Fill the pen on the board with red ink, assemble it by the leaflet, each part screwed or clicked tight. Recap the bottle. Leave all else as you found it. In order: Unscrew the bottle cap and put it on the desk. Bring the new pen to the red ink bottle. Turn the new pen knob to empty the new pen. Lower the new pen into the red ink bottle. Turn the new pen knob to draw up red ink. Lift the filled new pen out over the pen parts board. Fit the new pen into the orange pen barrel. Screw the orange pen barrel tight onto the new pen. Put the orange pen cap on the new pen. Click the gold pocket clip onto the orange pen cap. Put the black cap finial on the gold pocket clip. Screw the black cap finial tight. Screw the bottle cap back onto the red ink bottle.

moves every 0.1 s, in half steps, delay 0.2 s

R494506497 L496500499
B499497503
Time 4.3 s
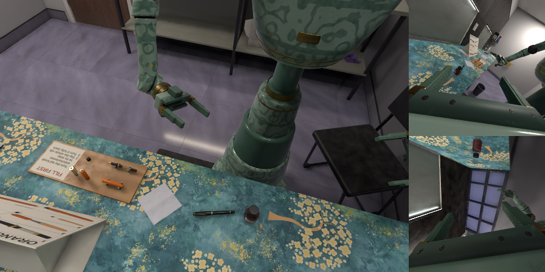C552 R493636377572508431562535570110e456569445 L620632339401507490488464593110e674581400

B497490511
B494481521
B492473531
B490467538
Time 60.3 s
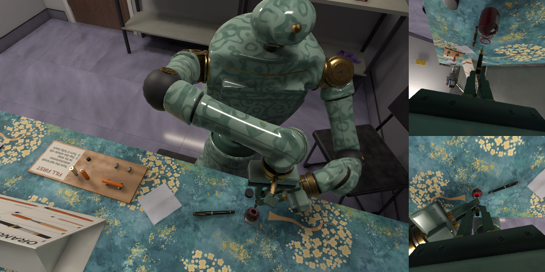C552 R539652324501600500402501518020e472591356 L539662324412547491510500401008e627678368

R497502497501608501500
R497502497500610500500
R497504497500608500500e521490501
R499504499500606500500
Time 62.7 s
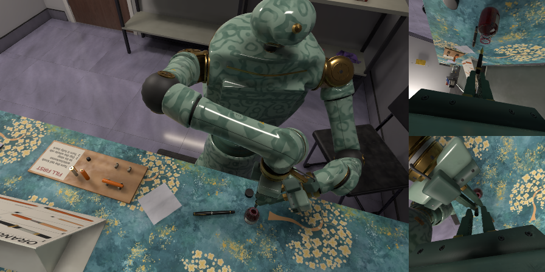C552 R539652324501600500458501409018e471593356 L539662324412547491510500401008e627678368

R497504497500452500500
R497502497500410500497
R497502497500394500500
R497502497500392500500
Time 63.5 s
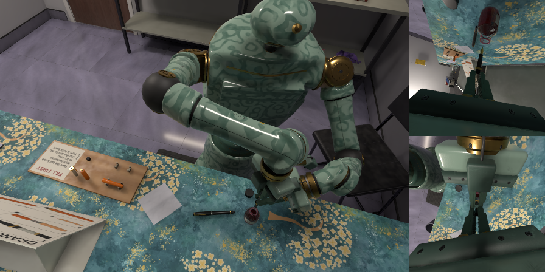C552 R539652324502600502548501412007e472593356 L539662324412547491510500401008e627678368

R499502496500392500500
R499504496499392499500
R499504496499392499500
R499502496497392500500
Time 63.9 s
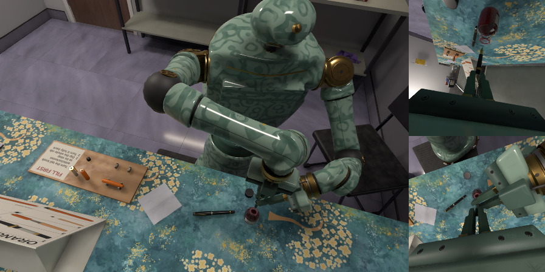C552 R539652324501600503597500475007e472593356 L539662324412547491511500401008e627678368

R499502496499392499500
R499504496499392499500
R499504496499394499500
R499502496499392499500
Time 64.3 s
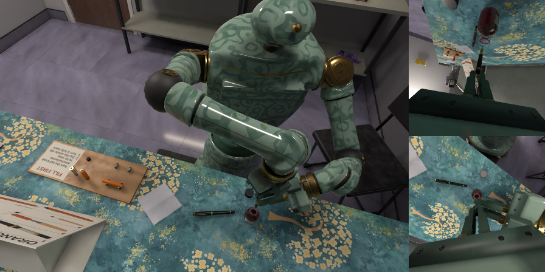C552 R539652324500600502584498554007e473592356 L539662324412547491511500401008e627678368

R500502497499392499500
R500504497499392499500
R500504497499390499500
R500504497499390499500
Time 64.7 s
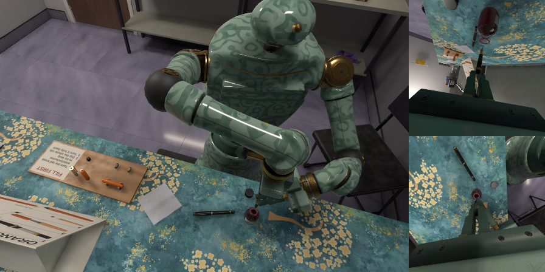C552 R539652324500600502517498599007e473592356 L539662324412547491510500401008e627678368

R500502497500392497500
R500502497500392497500
R499502499500392497500
R499504499499390499500
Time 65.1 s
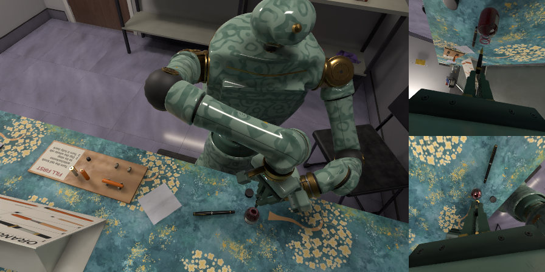C552 R539652324500600501439499579007e473591356 L539662324412547491510500401008e627678368

R499504499499392499500
R499502499501392499500
R497502497501392499500
R497504497499400499505
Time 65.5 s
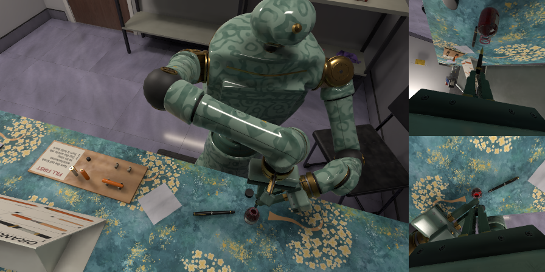C552 R539652324500600500400500507008e473591356 L539662324412547491511500401008e627678368

R499504499499438499500
hold
hold
hold
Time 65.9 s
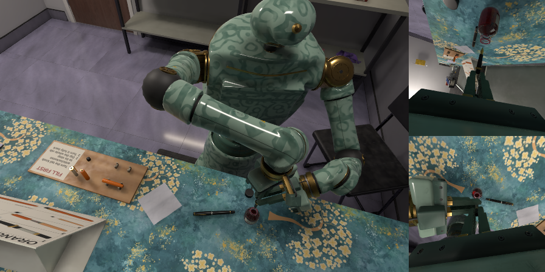C552 R539652324501600500413501451008e472591356 L539662324412547491510500401008e627678368

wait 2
R497506497 L497506497
R499510496 L499510496
R499518496 L497518494
R499526496 L497526494
R499534496 L499534496
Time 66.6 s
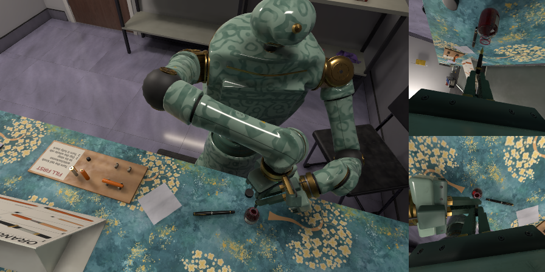C552 R539652324501600500413501451008e472592356 L539662324412547491510500401008e627678368

R499540496 L499540496
R497540497 L497540497
R497536497 L497536497
R499532499 L499532499
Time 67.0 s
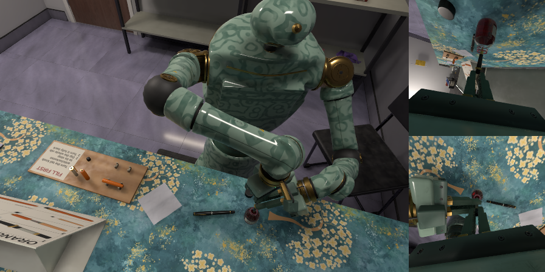C552 R540659323501600500413501452008e472595355 L539669323412547491510500401008e627681371

R499526499 L499526499
R497520497 L497520497
R497512497 L497512497
hold
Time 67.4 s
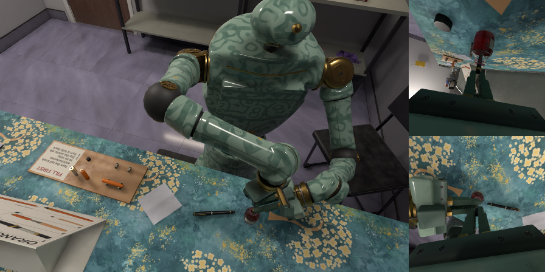C552 R540665324501600500413501452008e472599353 L539675324412547491510500401008e628683374

R499504499
L497504497
hold
R497504497501506499500
R497502497501544499500
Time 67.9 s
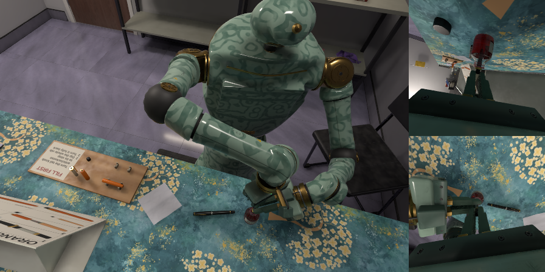C552 R540667323501600500413501452008e472599353 L539677323412547491510500401008e628684375

R497502497500586500500
R499502499500606500500
R499504499500608500500
R499504499499608499500
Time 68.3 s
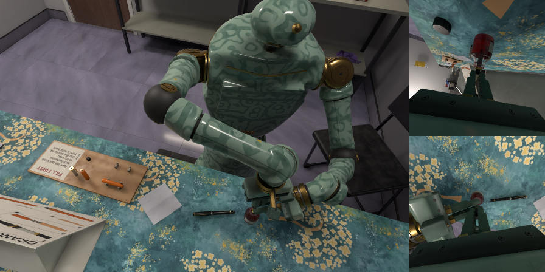C552 R539667323501600500400501494008e472600353 L539677323412547491510500401008e628684375

R499502499499608499500
R499502499499606499500
R500502497499606499500
R499504496500610497500
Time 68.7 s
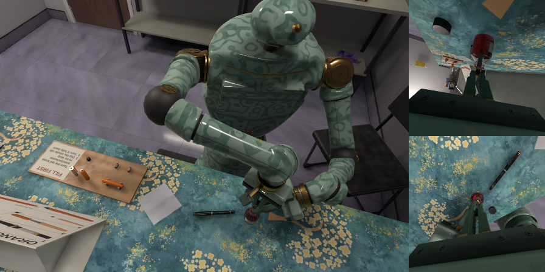C552 R539667323500600499428500569008e472600353 L539677323412547491510500401008e628684375

R497504497500608497500
R497502497499608499500
R499502499500608500500e521494498
R500502497500608500500
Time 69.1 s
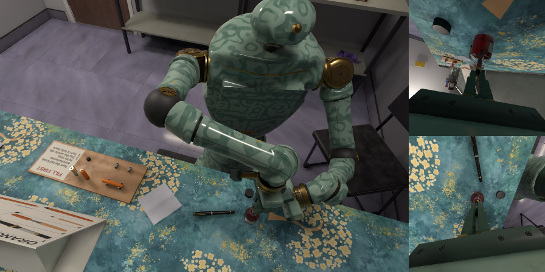C552 R539667323499600500502500600008e472602352 L539677323412547491510500401008e628684375

R499502496499608499500
R497502497499608499500
R497504497500608500500
R497504497499608501500
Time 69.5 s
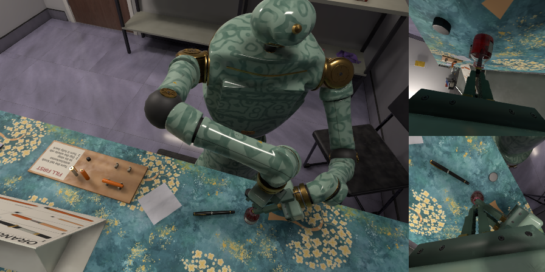C552 R539667324499600501575500566008e472602352 L539677323412547491510500401008e628684375

R497502497499608501500
R497502497500608500500
R497502497500608500500
R499502496500606500500
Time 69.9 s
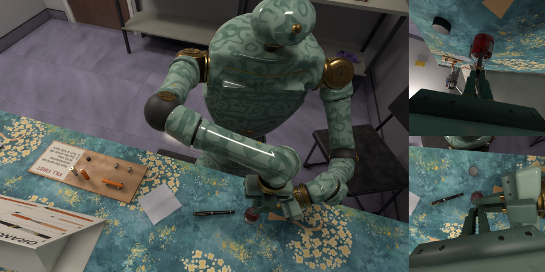C552 R539667324499600502599501489008e472604351 L539677323412547491510500401008e627684375

R499502499500608500500
R497504497500608500500
R497504497500608500500
R497502497500608500500
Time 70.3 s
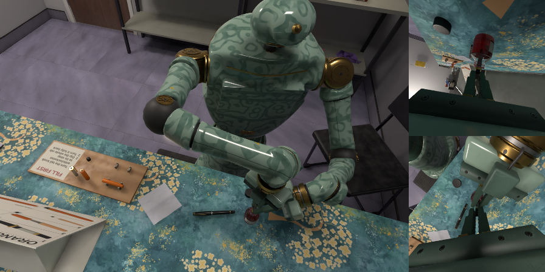C552 R539667324500600502559501419008e471607351 L539677323412547491510500401008e627684374

R499502499500608500500
R499502499500608500500
R499502499501600499500
R499502499500562497500
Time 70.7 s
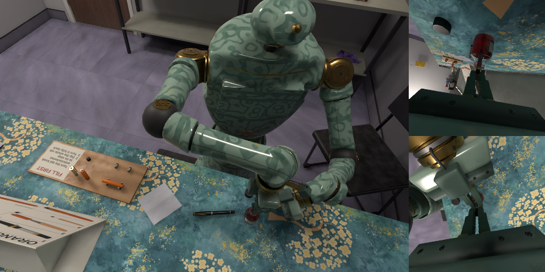C552 R539667324501600501481501402008e470610350 L539677323412547491510500401008e628684374

R497502500501520499512
R499502499500500500500
R499504499500486500500
R497504497501448499500
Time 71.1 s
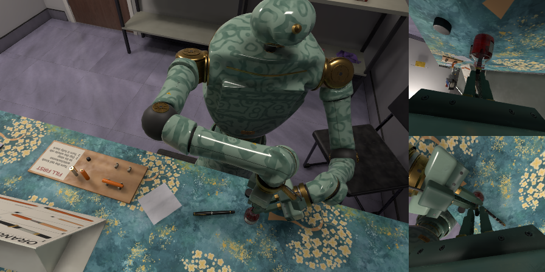C552 R539667324501600501446501416020e469612350 L539677323412547491510500401008e628684374

R497502497501410499500
R499502499500394500500
R499504499500390500500
R497504497500392500500
